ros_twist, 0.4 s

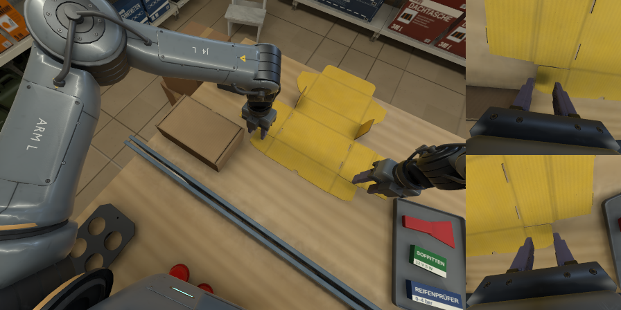R 456 -311 929, 3 9 -100, -25 -96 -10, 40. L 529 43 904, -3 -10 -99, -25 -96 11, 40. Base. Camera 212 19 1466, 34 12 -93, 34 -94 0

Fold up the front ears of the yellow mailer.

right_twist: {linear: {x: -0.030, y: -0.001, z: -0.079}, angular: {x: 0.02, y: 0.00, z: 0.00}}
right_gripper: {position: 0.040}
left_twist: {linear: {x: -0.002, y: 0.000, z: -0.019}, angular: {x: 0.00, y: 0.00, z: 0.00}}
left_gripper: {position: 0.040}
cmd_vel: {linear: {x: 0.000, y: 0.000}, angular: {z: 0.000}}
